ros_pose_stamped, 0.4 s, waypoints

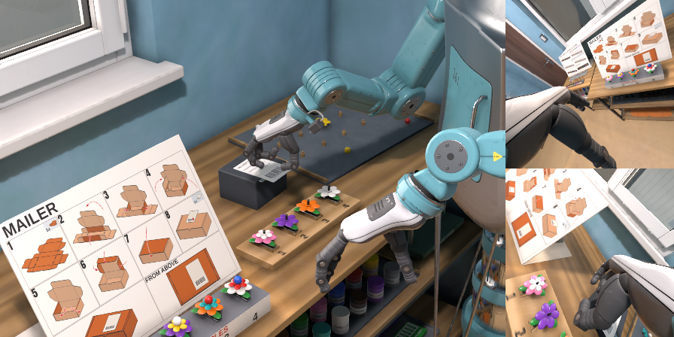R 456 -187 150, 0 0 -100, 92 -38 0, 20, tips 17 22 107, 17 72 108, 6 43 74. L 408 387 293, 0 0 -100, -99 12 0, 96, tips 15 12 123, 21 -106 124, 4 -106 125. Base. Camera 654 1257 971, -9 -87 -49, -99 13 -4
right_pose: {position: {x: 0.4560, y: -0.1871, z: 0.1502}, orientation: {x: -0.831, y: -0.556, z: -0.001, w: 0.000}}
right_gripper: {position: 0.0204}
right_thumb: {thumb_x: 0.0171, thumb_y: 0.0221, thumb_z: 0.1066}
right_index: {index_x: 0.0167, index_y: 0.0716, index_z: 0.1079}
right_middle: {middle_x: 0.0063, middle_y: 0.0434, middle_z: 0.0741}
left_pose: {position: {x: 0.4085, y: 0.3874, z: 0.2933}, orientation: {x: -0.664, y: 0.748, z: 0.001, w: 0.002}}
left_gripper: {position: 0.0960}
left_thumb: {thumb_x: 0.0152, thumb_y: 0.0120, thumb_z: 0.1231}
left_index: {index_x: 0.0212, index_y: -0.1057, index_z: 0.1242}
left_middle: {middle_x: 0.0041, middle_y: -0.1062, middle_z: 0.1253}
base: {forward: 0.0000, left: 0.0000, turn_left: 0.000}

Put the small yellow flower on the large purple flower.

right_pose: {position: {x: 0.3937, y: -0.3206, z: 0.1307}, orientation: {x: -0.915, y: -0.403, z: -0.001, w: 0.000}}
right_gripper: {position: 0.0206}
right_thumb: {thumb_x: 0.0171, thumb_y: 0.0222, thumb_z: 0.1065}
right_middle: {middle_x: 0.0063, middle_y: 0.0434, middle_z: 0.0742}
left_pose: {position: {x: 0.4085, y: 0.3873, z: 0.2935}, orientation: {x: -0.664, y: 0.748, z: 0.001, w: 0.002}}
base: {forward: 0.0001, left: 0.0001, turn_left: 0.000}
